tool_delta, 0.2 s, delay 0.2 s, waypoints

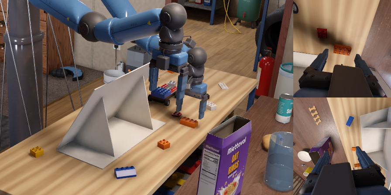R 99 541 1323, 1 100 0, -82 1 57, 86. L 223 770 1682, 0 100 1, 85 0 -53, 86. Base. Camera 1687, 3 39 92, 100 -7 0

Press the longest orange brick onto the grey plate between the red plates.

R500500500500501499500 L500500507500500500500 B500499500
